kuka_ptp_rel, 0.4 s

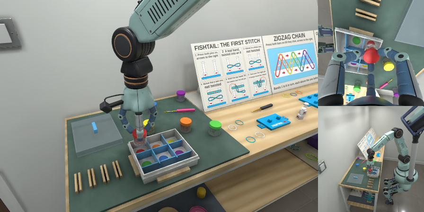R joints -29 12 107 -7 50 48, 379 213 100, 1 1 -100, 97 -26 0, 37, tips 0 -26 146, 23 13 146, -23 13 146. Torso joints 161. Base. Camera -40 334 440, 79 -35 -51, -41 -91 0

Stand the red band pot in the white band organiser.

PTP_REL {A1 0.44, A2 3.05, A3 1.95, A4 -0.44, A5 -5.04, A6 0.31}
GRIP(21.8)
